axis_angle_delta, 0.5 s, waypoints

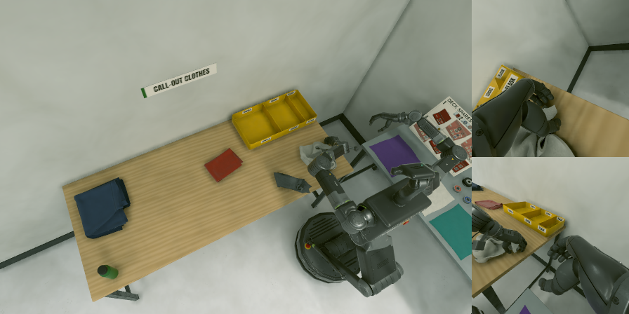R 470 -358 203, -2 49 -87, 92 34 17, 51, tips 15 14 124, 21 80 125, 4 80 125, -13 80 122, -27 82 109. L 533 -126 19, 9 7 -99, -85 52 -4, 44, tips 15 -19 124, 21 -77 125, 4 -79 125, -12 -78 122, -28 -80 109. Base. Camera -34 958 1736, 40 -24 -88, -45 -89 4

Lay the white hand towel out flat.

right position: 0.1 -0.1 -0.1; gripper: 5.1; thumb: 0.0 0.1 0.0; index: -0.1 0.0 0.0; middle: 0.0 0.0 0.0; ring: 0.0 -0.1 0.0; little: 0.0 -0.1 0.0
left position: -0.1 -0.2 -0.4; rotation: 0.62 -0.79 0.00 4.5; gripper: 4.5; thumb: 0.0 0.3 0.0; index: 0.0 0.1 0.0; middle: 0.0 0.2 -0.1; ring: 0.0 0.2 0.0; little: 0.0 0.1 0.0
base: 0.0 0.0 0.0
